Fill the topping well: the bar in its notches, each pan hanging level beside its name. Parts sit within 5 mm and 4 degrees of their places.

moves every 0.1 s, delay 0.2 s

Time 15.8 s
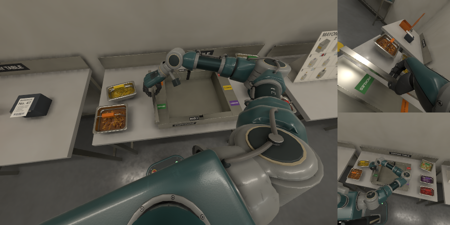C563 R482624341491600497403491480013t515531624i523559625m506559625r490542556l478542551e585572321

R560504511498502506500e533485469
R560504511497502506500e528487471
R560504511498501506500e523487474
R558504511498501506500e518488478
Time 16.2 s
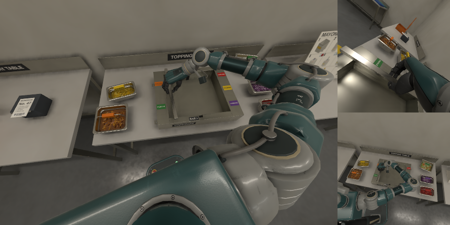C563 R505625346482598494403481483013t515531624i523559625m506559625r490542556l478542551e601566308

R554503510498501506500t501518494r500501499e513487484
R543502507499501504500e509491488
R529501505499501503500e505495493
R514501501
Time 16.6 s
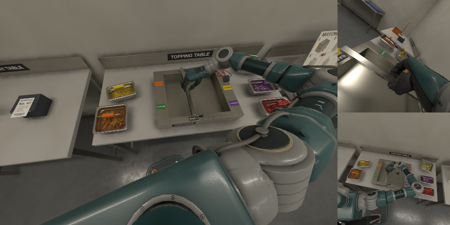C563 R528626351473596491405472486013t515531624i523559625m506559625r490542556l478542551e609561299

hold
hold
hold
hold
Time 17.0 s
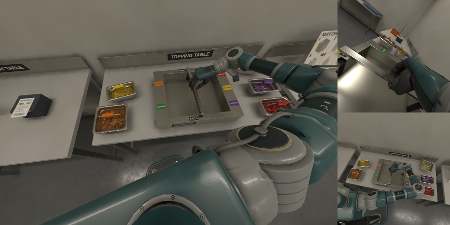C563 R536627352470595491406469487013t515531624i523559625m506559625r490543556l478542551e610559297

R499507498501500500500
R498513497
R499513499501500501500
R500506502
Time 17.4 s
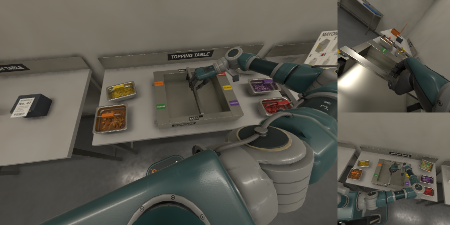C563 R536627352470595491406469487013t515531624i523559625m506559625r490543556l478542551e610560297

R502504502503501500500
R503504499505501500500
R506504498
R507502499
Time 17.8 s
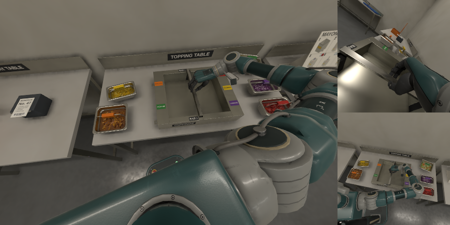C563 R536632353469595493406469487013t515531624i523559625m506559625r490543556l478542551e609561298

R505500500500500499500
hold
hold
hold
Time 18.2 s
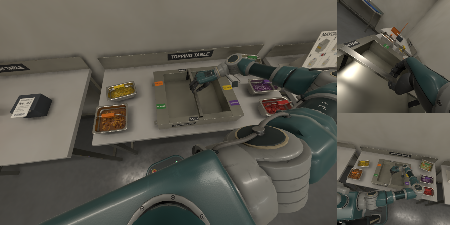C563 R538633353469595496406469486013t515531624i523559625m506559625r490543556l478542551e610560297

hold
R498501498501500493500
R496502497502500486500
R495503497503500482500
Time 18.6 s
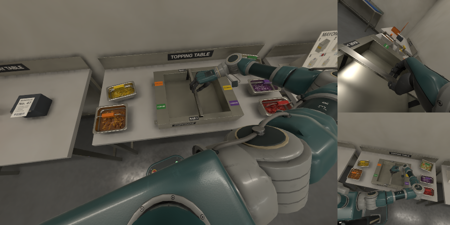C563 R538633353470595496406469486013t515531624i523559625m506559625r490543556l478542551e610560297

R495504498503500483500t501513496i499492497m500493497
R496505498502500488500t500505499i500497499m500498499
R497505498501500493500t500499500i500501500m500501500
Rt500499500i500502500m500501500
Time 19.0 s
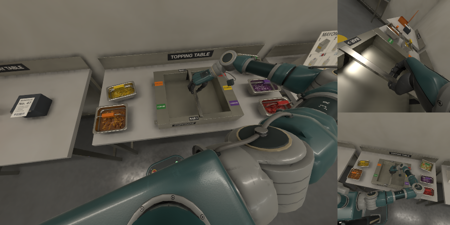C563 R538635353490600499402490485013t515531624i523559625m506559625r490543556l478542551e610560298

R498501499t500499500i500502500m500502500
Rt500498500i500502500m500503500
Rt500495500i500507500m500507500r500499501l500499501
R499499498t500493500i500508500m500508500r500499502l500499504
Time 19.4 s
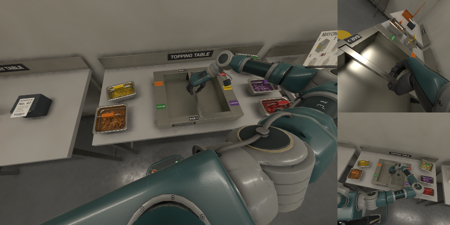C563 R537636353496600500401496485017t515529624i524561626m506561626r490543556l478542551e609561299

Rt500496500r500498506l500499503
Ri500503500r500499504l501499505
R500493499l501499504
R500482499r500500502l501499504
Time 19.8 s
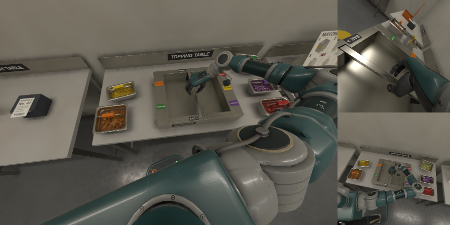C563 R537636352496600500401496485031t515523624i524569626m506569626r490541559l478540554e609561299

R496467498500502500500l500500502
R490454495500504500500r500500502l500500502
R478453491500508500500r500500502l500500501
R463466485500513500500r500500502
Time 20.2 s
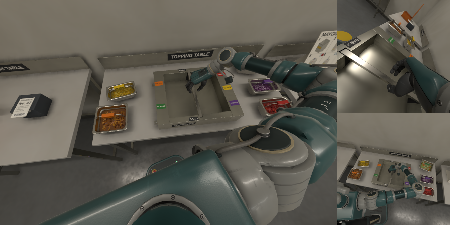C563 R537630352496600500401496486032t515523624i524570626m506570626r490541562l479539559e610559297

R451483481499518500500r500500502
R446494480500520500500
R445500480500521500500
R445503479500521501500e483515521
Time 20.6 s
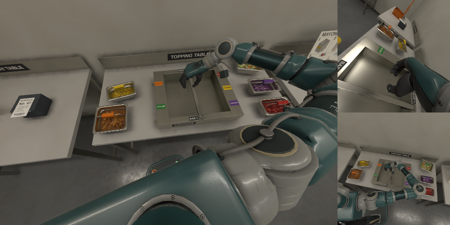C563 R524616348497600501400497503032t515523624i524570626m506570626r490541565l478539560e610556297

R445503479499522501500e478518526
R445502479500522500500
R444503479500522500500
R444503480500521500500
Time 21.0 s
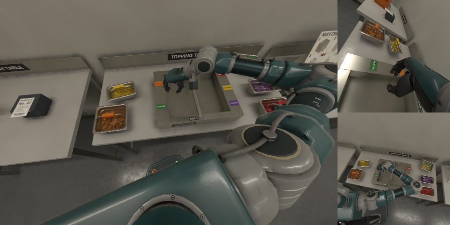C563 R503617340497600501405497531032t515523624i524570626m506570626r490541565l479539560e604562305

R445503480500521501500
R445502480500522501500
R445502479500522500500
R445502480501522500500e420530520
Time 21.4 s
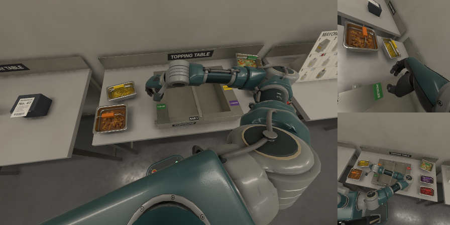C563 R481618332498600501418497557032t515523624i524570626m506570626r490541565l479539560e585576319

R445502480501521500500e418525513
R446503479500521500500e417521505
R446503479500521500500e417518497
R445503479500521500500e419513490
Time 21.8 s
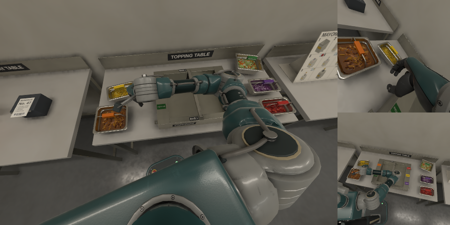C563 R460619324498600503438497579032t515523624i524570626m506570626r490541565l479539560e554589327

R445503479500521500500e421508483
R445503479500521500500
R452502481500518500500e436499477
R462502485500514500500e451491484
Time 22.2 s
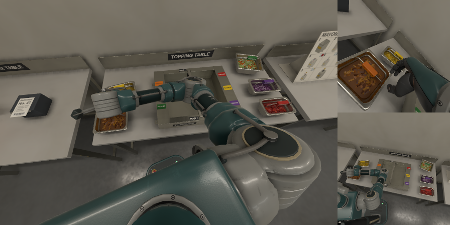C563 R438620316499600502464497593032t515523624i524570626m506570626r490541566l479539560e522595323

R476501491501509500500e470488493
hold
R498499498
hold
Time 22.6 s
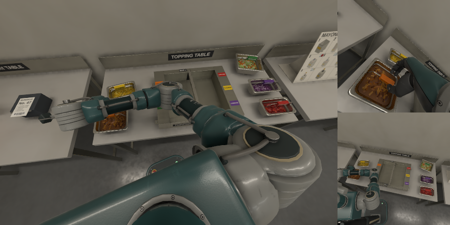C563 R423621310500600503484497599032t515523624i524570626m506570626r490541566l479539560e502593317

hold
hold
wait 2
R501501500
hold
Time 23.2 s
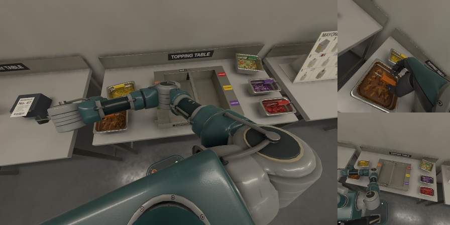C563 R422621310499600503485497599032t515523624i524570626m506570626r490541566l479539560e500592316

hold
hold
R501504502e503498502
R502510504e505497505
R503517504500501500500e506495507
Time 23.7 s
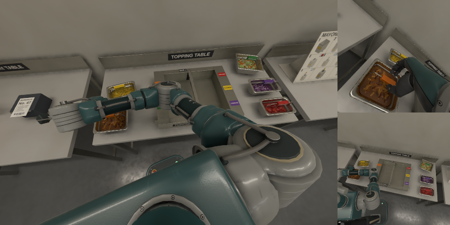C563 R422621310499600503485497599032t515523624i524570626m506570626r490541566l479539560e501592317

R502520502t500503500i500497500m500497500e505494507
R501519501t500505500i500494500m500494500e503494505
R500515500e502496503
R500508499t500504500i500494500m500494500
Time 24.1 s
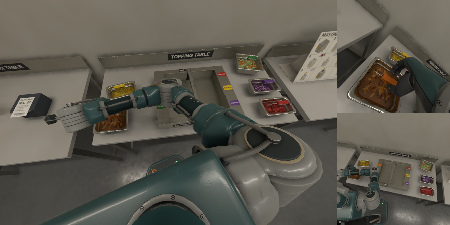C563 R423626312500600503485497599032t515523624i524570626m506570626r490541566l479539560e503591319

Rt500504500i500494500m500494500
Rt500504500i500494500m500494500
R500500499t500499500i500494500m500494500
Rt500503499i500497499m500497499
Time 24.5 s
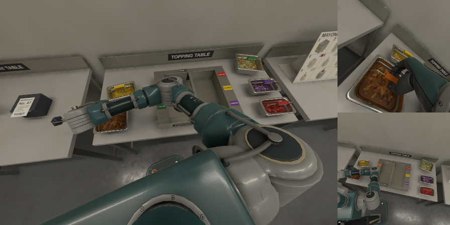C563 R423631312499600503485497599017t515529624i524562626m506561626r490541566l479539560e503590319

Rt501513496i499494497m500494496r500500498l500500498
Rt502522493i498492496m499492495r500500497l501500497
Rt503524492i498490496m499490495
Rr500500497l501501497
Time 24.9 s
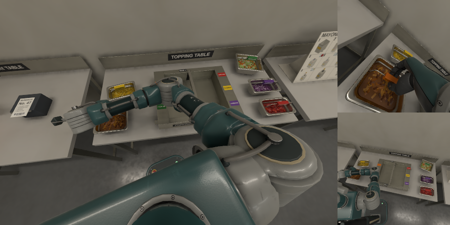C563 R423632312500600503486497599014t515529624i524559625m506559626r490541565l478539559e503590319

Rt503522492r500500497
Rl500500498
R500494499r500500497l500500498e499493504
R500485499e497484508
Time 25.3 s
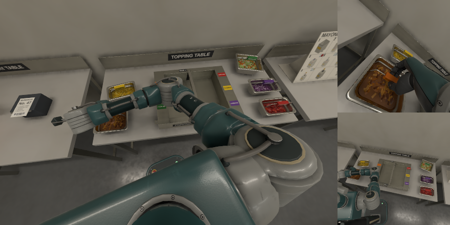C563 R423632312500600503485497599013t515531624i524559625m506559625r490541561l479540555e503590319

R503470501i498489496r499501497l500501498e498474513
R507455504e500460519
R516447509e508447525
R527449516m500489495r500501499l500501499e522440529
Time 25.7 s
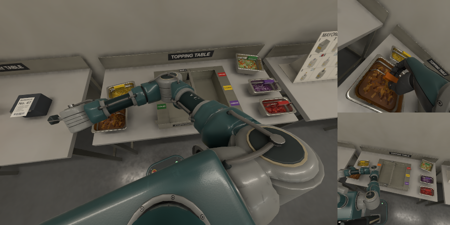C563 R423628312500600503486497599013t515531624i524559625m506559625r491541558l479540553e502585322

R538460523e536440528
R546473528e549445525
R550484530e557450520
R552493531e561467514
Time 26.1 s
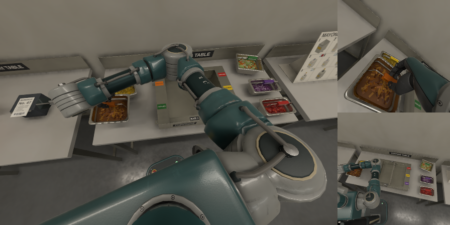C563 R433608318499600503485496599013t516531624i524559625m506559625r490542556l478542552e510563332

R552497531e564485508
R552498531e565496503
R551499531e565498498
R551499531e565500493
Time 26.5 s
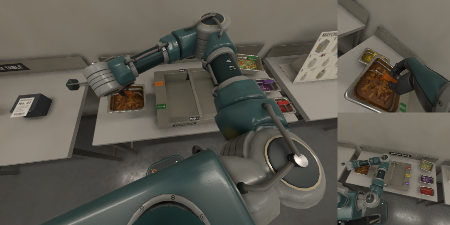C563 R453605331499600503485497599013t516531624i524559625m507559625r490542556l478542551e533549338

R551499531500501500500e564503488
R551498531
R551498531
R551497531
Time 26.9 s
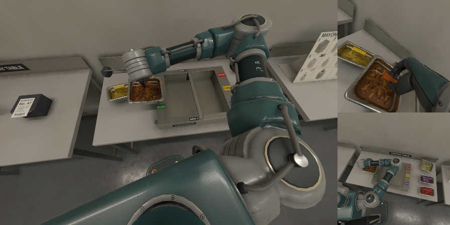C563 R473605344499600503486497599013t516531624i524559625m507559625r490542556l478542551e559550336

R551498531t501521493r500501499l500500499e552499473
R551498531e548498471
R549498530e542499471
R544498527e533500475
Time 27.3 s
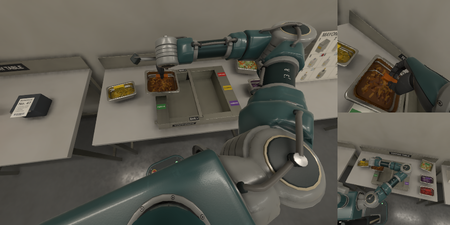C563 R494605358499600503486497599013t515531624i524559625m507559625r490542556l478542551e581550326

R533502520e522501481
R519508511e512502489
R507510503
R501505500
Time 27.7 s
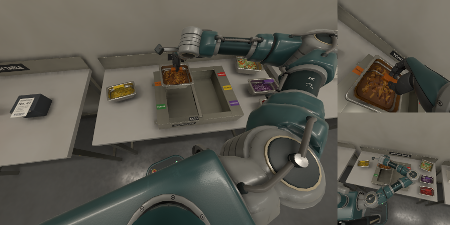C563 R511605369499600503486497599013t515531624i524559625m507559625r490543555l478542551e594550317

hold
hold
hold
hold
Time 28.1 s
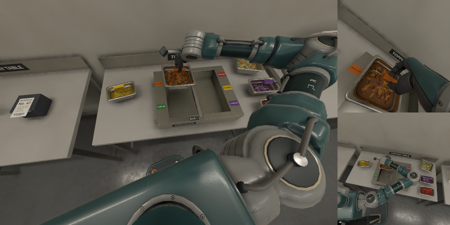C563 R514608370500600503486497599013t515531624i524559625m507559625r490543555l478542551e596550316

hold
hold
hold
R498497498
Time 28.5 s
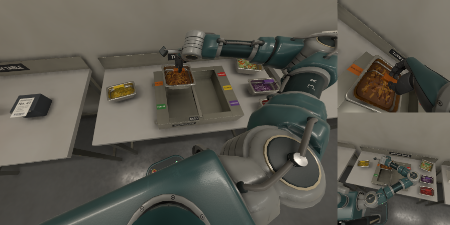C563 R514608370500600503486497599013t515531624i524558625m507559625r490543555l478542551e596550316

hold
hold
hold
R500504503500501500500
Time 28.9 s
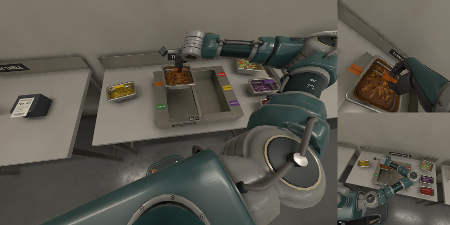C563 R513608370500600503486497599013t515531624i524559625m507559625r490543555l478542551e595550316

R499511507500502500500t502522492
R499523508500503500500
R498530506
R498532502
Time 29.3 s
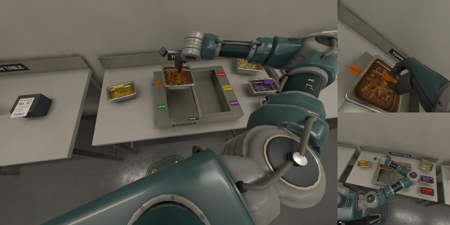C563 R513609371500600503487497599013t515531624i524558625m507559625r490543555l478542551e595551317

R498528500t502517494i498492497m499492496
R499521499t501506499i499497499m500497499
R500515500t500501500i500501500m500501500
R500508501t500501500i501503501m500503501
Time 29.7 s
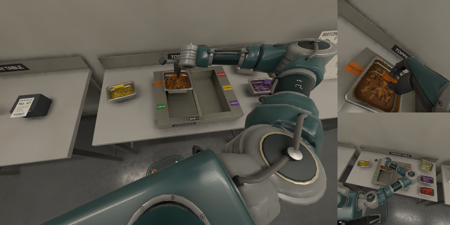C563 R513621373500600502489498599013t515531624i524558625m507559625r490543555l478542551e592555318

Rt500501499i501504501m500504501
Rt500501499i500504500m500504500
Rt501499499i500507500m500508500r500499502l500499501
R500499499t501496499i500509500m500509500
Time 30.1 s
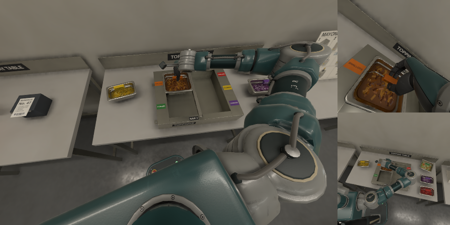C563 R512627374499600503489497599020t515525625i524560625m506560625r490543555l478542551e591557319

Ri500507500r500499505l500499504
Rl501498505
R499493498t500501500r500499506l501499506e501494500
R497482498r500499505
